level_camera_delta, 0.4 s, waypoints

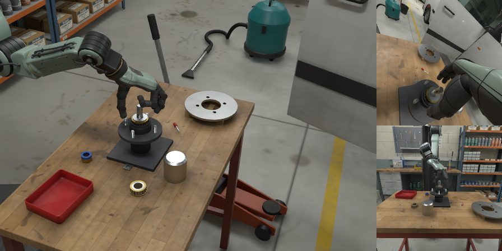R -118 741 1114, 0 100 0, 91 0 42, 81, tips 19 6 149, 31 106 150, 8 106 150, -14 49 79. Base. Camera 898, 2 58 81, 100 -4 0

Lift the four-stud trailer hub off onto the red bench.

R500549500499500500483t500510500i500490500m500490500r500500500 B500500500
